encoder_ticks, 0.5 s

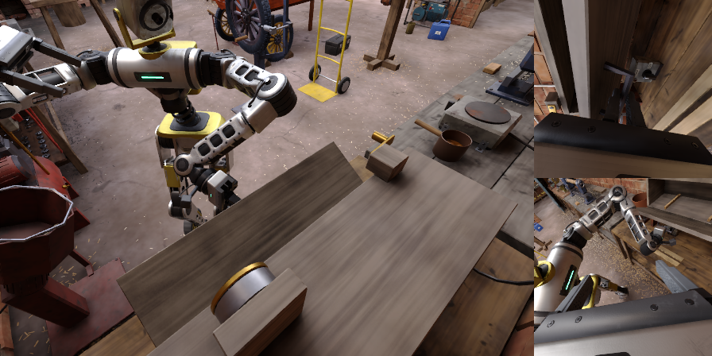R joints 92 31 -41 91 -51 92 -20, 366 -45 1310, -23 79 -56, 97 22 -10, 110. L joints 102 42 -125 110 -147 110 35, 506 358 1028, 48 83 -29, -21 -22 -95, 12. Torso joints 432. Camera 860 452 1550, -67 -9 -73, -10 99 -3
3091,2402,1580,3087,1464,3100,1820,110,3211,2525,631,3294,379,3300,2443,12,432

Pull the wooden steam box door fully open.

3085,2398,1589,3090,1458,3104,1825,110,3060,2396,518,3156,287,3352,2645,0,432
